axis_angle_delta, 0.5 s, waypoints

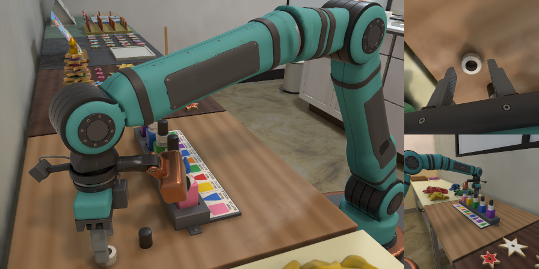R 819 373 39, 0 -1 -100, 0 -100 1, 48. Base. Camera 717 821 454, -11 -89 -44, -99 12 2

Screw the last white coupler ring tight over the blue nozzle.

position: 0.0 0.0 -2.4
